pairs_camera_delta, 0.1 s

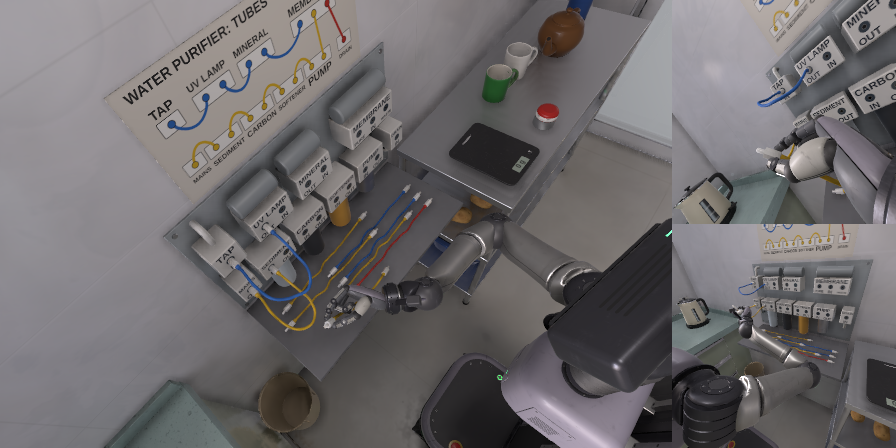R -6 193 748, -71 65 -28, -71 -63 33, 3, tips 13 29 104, 14 50 106, 5 38 53, -8 36 47. Base. Camera 1786, -15 -51 -85

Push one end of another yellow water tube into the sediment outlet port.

position x=+4 y=-42 z=-47 rotation rx=-4.7 ry=-2.7 rz=+4.5 grip=-3 thumb thumb_x=+2 thumb_y=+13 thumb_z=-4 index index_x=+1 index_y=-14 index_z=-5 middle middle_x=+0 middle_y=+0 middle_z=+1 ring ring_x=+0 ring_y=+0 ring_z=+0 | base forward=+0 left=+0 turn_left=+0.0
